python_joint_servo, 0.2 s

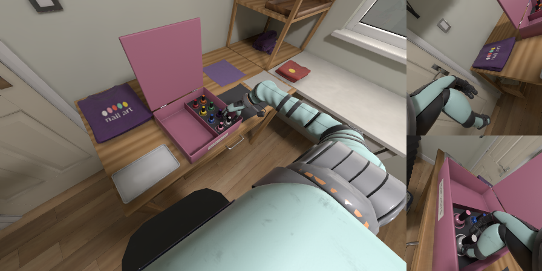R joints 0 66 0 100 114 -72 -32, 397 -407 69, 1 2 -100, 61 80 2, 26, tips 13 20 105, 18 59 105, 3 59 106. L joints 14 92 -3 121 99 -68 42, 438 361 243, 0 0 -100, -97 26 0, 46, tips 13 -9 105, 17 -69 106, 4 -68 106. Torso joints 257. Base. Head -32 52. Camera 111 -40 590, 43 -32 -84, -52 -85 6
right.servo_j([0.002, 1.146, -0.001, 1.746, 1.993, -1.263, -0.551])
right.gripper.move(0.026)
right.move_thumb(0.013, 0.020, 0.105)
right.move_index(0.018, 0.059, 0.105)
right.move_middle(0.003, 0.059, 0.106)
left.servo_j([0.245, 1.613, -0.053, 2.112, 1.725, -1.187, 0.738])
left.gripper.move(0.046)
left.move_thumb(0.013, -0.009, 0.105)
left.move_index(0.017, -0.069, 0.106)
left.move_middle(0.004, -0.068, 0.106)
torso.move(0.257)
base.move(0.000, 0.000, 0.000)
head.move(-0.555, 0.910)

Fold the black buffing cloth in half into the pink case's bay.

right.servo_j([-0.003, 1.176, 0.015, 1.769, 2.016, -1.269, -0.525])
right.move_thumb(0.013, 0.019, 0.105)
right.move_index(0.019, 0.059, 0.106)
right.move_middle(0.004, 0.058, 0.106)
left.move_thumb(0.012, -0.010, 0.105)
left.move_index(0.017, -0.068, 0.106)
left.move_middle(0.004, -0.069, 0.105)
